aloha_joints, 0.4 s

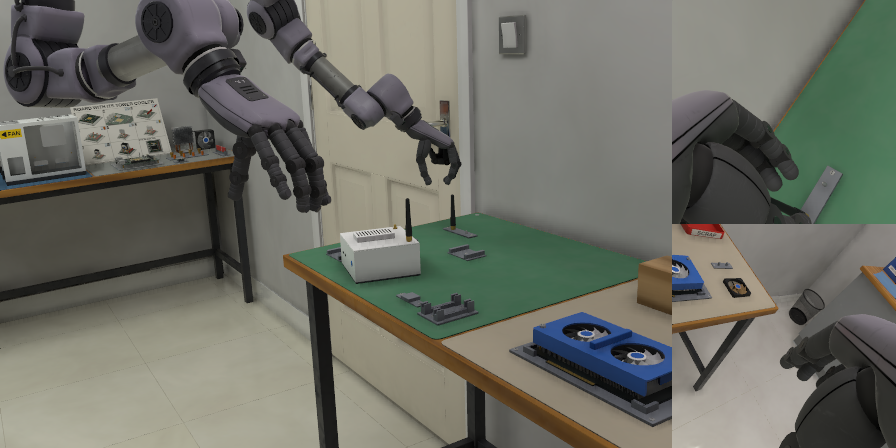R joints -14 8 119 5 -68 4, 400 -300 303, 0 0 -100, 100 0 0, 96, tips 15 -12 123, 26 105 124, 5 106 125, -16 106 122, -40 102 103. L joints -35 31 82 -14 -21 68, 226 524 139, -1 0 -100, -85 -53 1, 27, tips 15 -26 124, 22 -68 125, 5 -68 125, -11 -40 66, -27 -38 59. Torso joints 764. Base. Camera 885 -922 475, -53 81 -26, 85 53 -7
[-0.615, 0.539, 1.427, -0.241, -0.364, 1.191, 0.28, 0.015, -0.026, 0.124, 0.022, -0.068, 0.125, 0.005, -0.068, 0.125, -0.011, -0.040, 0.066, -0.027, -0.038, 0.059, -0.247, 0.135, 2.077, 0.092, -1.181, 0.070, 1.00, 0.015, -0.012, 0.123, 0.026, 0.105, 0.124, 0.005, 0.106, 0.125, -0.016, 0.106, 0.122, -0.040, 0.102, 0.103, 0.764, 0.000, 0.000, 0.000]

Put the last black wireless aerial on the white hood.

[-0.442, 0.474, 1.310, -0.320, -0.745, 1.652, 0.28, 0.016, -0.026, 0.124, 0.022, -0.068, 0.125, 0.005, -0.068, 0.125, -0.012, -0.040, 0.066, -0.027, -0.038, 0.059, -0.246, 0.135, 2.077, 0.093, -1.181, 0.070, 1.00, 0.015, -0.012, 0.123, 0.026, 0.105, 0.124, 0.005, 0.106, 0.125, -0.016, 0.106, 0.122, -0.040, 0.102, 0.103, 0.764, 0.000, 0.000, 0.000]
